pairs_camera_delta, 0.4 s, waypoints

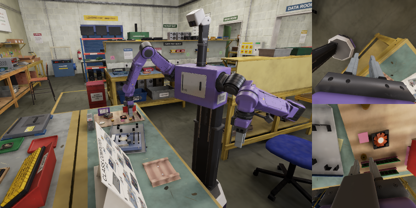R -207 81 1388, 1 94 34, -34 -31 89, 30. L 371 169 762, 1 94 34, -63 27 -73, 33. Base. Camera 599, -2 -94 -34

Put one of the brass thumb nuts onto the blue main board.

R: position x=-1 y=+38 z=+12 rotation rx=+0.0 ry=+0.1 rz=-0.1 | L: position x=-1 y=+0 z=+0 | base forward=+0 left=+0 turn_left=+0.0
